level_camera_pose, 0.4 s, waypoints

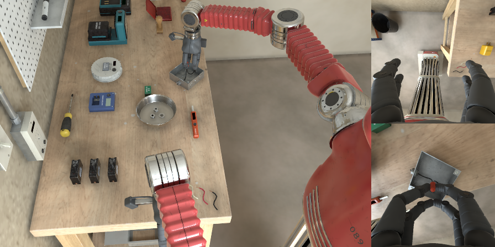R 33 977 1072, 0 100 0, 24 0 97, 6, tips 18 -11 145, 18 11 144, -18 5 143, -18 -5 142. L -29 805 339, 0 100 0, -8 0 100, 126, tips 18 74 147, 18 -74 147, -18 -74 147, -18 74 147. Camera 1055, 1 78 62, 100 -1 0
R508744518500600500524500597006t500500500i500500500m500500500r500500500 L493701335500600500492500600126t500500500i500500500m500500500r500500500

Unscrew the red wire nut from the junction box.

R508745522500600500448500585000t499517492i500477488m500482490r500518490
